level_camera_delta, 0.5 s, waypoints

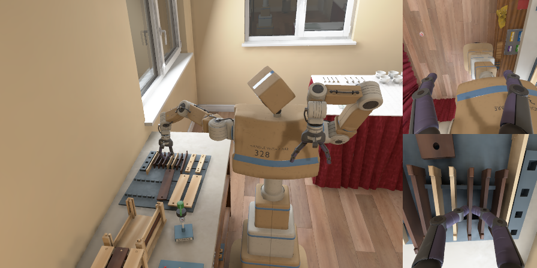R -304 1225 1815, -9 99 -6, -97 -8 22, 0, tips 0 -8 145, 0 9 146. L 406 832 1162, 0 100 0, -99 0 16, 126, tips 0 75 146, 0 -74 147. Base. Camera 1271, -3 50 86, 100 6 0

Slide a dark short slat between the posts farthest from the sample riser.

R500472500499499500499t500526483i500461472 L500500501 B499500500
